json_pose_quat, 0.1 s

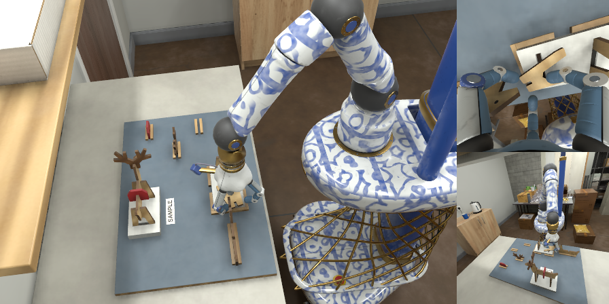R 432 144 888, 1 0 -100, -71 -71 -1, 48, tips 0 -32 133, 28 16 132, -28 16 133. Base. Camera 463 806 1858, -3 -65 -76, -99 10 -6
{"arm": {"position": [0.432, 0.144, 0.888], "rotation": [0.003, -0.924, 0.382, -0.003], "gripper": 0.048, "thumb": [0.000, -0.032, 0.133], "index": [0.028, 0.016, 0.132], "middle": [-0.028, 0.016, 0.133]}, "base": [0.000, 0.000, 0.000]}

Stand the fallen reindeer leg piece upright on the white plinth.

{"arm": {"position": [0.432, 0.144, 0.885], "middle": [-0.028, 0.016, 0.132]}}
